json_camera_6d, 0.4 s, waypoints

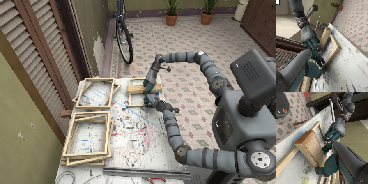R 48 -23 1227, -58 59 56, 5 71 -70, 48, tips 15 12 124, 23 75 125, 6 75 125, -11 42 56, -22 42 51. L 55 80 1148, -53 41 74, 5 89 -45, 5, tips 14 -38 124, 24 -59 125, 6 -58 125, -10 -41 57, -21 -41 52. Camera 896, -2 -70 -72
{"right": {"position": [0.048, -0.023, 1.227], "rotation": [0.815, 0.378, 0.439, 0.046, 0.713, -0.699], "gripper": 0.048, "thumb": [0.015, 0.012, 0.124], "index": [0.023, 0.075, 0.125], "middle": [0.006, 0.075, 0.125], "ring": [-0.011, 0.042, 0.056], "little": [-0.022, 0.042, 0.051]}, "left": {"position": [0.055, 0.080, 1.148], "rotation": [0.844, 0.203, 0.496, 0.053, 0.889, -0.454], "gripper": 0.005, "thumb": [0.014, -0.038, 0.124], "index": [0.024, -0.059, 0.125], "middle": [0.006, -0.058, 0.125], "ring": [-0.010, -0.041, 0.057], "little": [-0.021, -0.041, 0.052]}}

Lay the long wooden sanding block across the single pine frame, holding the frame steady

{"right": {"position": [0.048, -0.023, 1.228], "rotation": [0.816, 0.372, 0.443, 0.055, 0.712, -0.700], "gripper": 0.053, "thumb": [0.015, 0.009, 0.125], "index": [0.024, 0.078, 0.126], "middle": [0.007, 0.078, 0.126], "ring": [-0.011, 0.043, 0.056], "little": [-0.021, 0.042, 0.051]}, "left": {"position": [0.055, 0.080, 1.148], "rotation": [0.845, 0.203, 0.496, 0.054, 0.889, -0.455], "gripper": 0.000, "thumb": [0.016, -0.051, 0.119], "index": [0.023, -0.052, 0.123], "middle": [0.006, -0.052, 0.122], "ring": [-0.011, -0.042, 0.056], "little": [-0.021, -0.041, 0.052]}}
